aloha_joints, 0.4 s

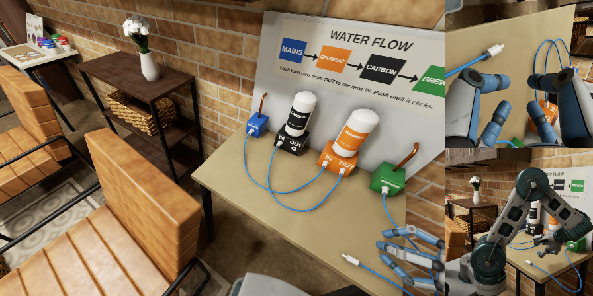R joints 105 -63 22 118 -67 38 -21, 367 -131 99, 28 72 -63, 82 16 55, 42, tips 0 -30 157, 31 0 158, 0 31 158, -30 0 158. Torso joints 503. Base. Camera 11 200 657, 62 32 -72, 46 -89 0
[1.841, -1.099, 0.378, 2.066, -1.173, 0.666, -0.364, 0.26, 0.000, -0.030, 0.157, 0.031, 0.000, 0.158, 0.000, 0.031, 0.158, -0.030, 0.000, 0.158, 0.503, 0.000, 0.000, 0.000]

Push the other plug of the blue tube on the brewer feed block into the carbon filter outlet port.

[1.866, -1.145, 0.512, 1.993, -1.186, 0.818, -0.539, 0.26, 0.000, -0.031, 0.157, 0.032, 0.000, 0.158, 0.000, 0.031, 0.158, -0.031, 0.000, 0.158, 0.502, 0.000, 0.000, 0.000]
